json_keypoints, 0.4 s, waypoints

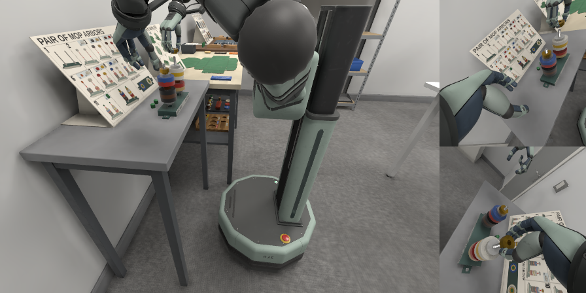R 438 -52 1021, 1 0 -100, 42 91 1, 24, tips 13 19 105, 20 56 105, 5 56 105, -8 36 47. L 407 261 1036, -15 -30 -94, -91 42 1, 44, tips 13 -11 104, 20 -68 106, 5 -68 105, -8 -34 55. Base. Camera 174 743 1150, 9 -81 -57, -99 -11 0
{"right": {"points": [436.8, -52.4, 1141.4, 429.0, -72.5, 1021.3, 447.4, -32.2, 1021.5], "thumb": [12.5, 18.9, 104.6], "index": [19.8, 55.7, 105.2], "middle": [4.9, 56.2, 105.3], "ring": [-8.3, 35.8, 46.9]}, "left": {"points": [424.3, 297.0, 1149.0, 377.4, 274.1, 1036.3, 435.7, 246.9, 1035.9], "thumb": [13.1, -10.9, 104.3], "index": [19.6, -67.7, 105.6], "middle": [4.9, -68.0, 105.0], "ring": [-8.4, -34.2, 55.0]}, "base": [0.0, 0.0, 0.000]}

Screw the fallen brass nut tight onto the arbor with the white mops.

{"right": {"points": [436.9, -52.9, 1127.0, 432.1, -66.4, 1007.0, 444.5, -39.4, 1007.1], "thumb": [13.8, 29.0, 102.6], "index": [19.1, 50.9, 104.1], "middle": [5.5, 50.0, 103.2], "ring": [-8.3, 35.8, 46.8]}, "left": {"points": [424.3, 296.9, 1149.0, 377.5, 274.1, 1036.3, 435.6, 246.9, 1035.9], "thumb": [12.7, -10.4, 104.6], "index": [19.6, -67.9, 105.6], "middle": [5.3, -68.6, 105.0], "ring": [-8.4, -34.2, 55.1]}}
